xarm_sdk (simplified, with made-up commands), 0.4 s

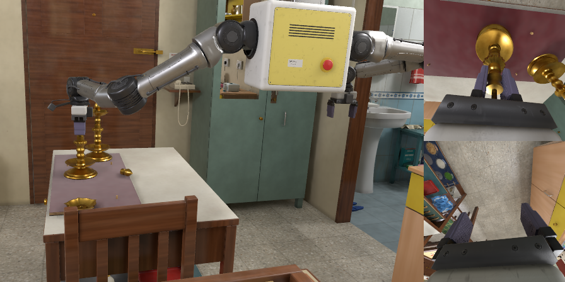R 261 -366 289, 0 0 -100, 0 -100 0, 94. L 345 713 191, 0 0 -100, 100 -2 0, 26. Base. Camera -1295 629 560, 94 -26 -23, -25 -97 6
right.set_servo_cartesian([260.7, -365.7, 288.7, 179.9, 0.0, 0.1])
right.set_gripper_position(850)
left.set_servo_cartesian([345.4, 712.6, 191.1, 179.9, 0.2, 88.8])
left.set_gripper_position(232)
base.move(0.0, 0.0, 0.0)

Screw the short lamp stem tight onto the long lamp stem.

right.set_servo_cartesian([260.2, -365.3, 288.4, 180.0, 0.0, 0.1])
left.set_servo_cartesian([345.0, 713.9, 191.1, 179.9, 0.1, 41.3])
left.set_gripper_position(179)
base.move(-0.1, 0.0, 0.0)
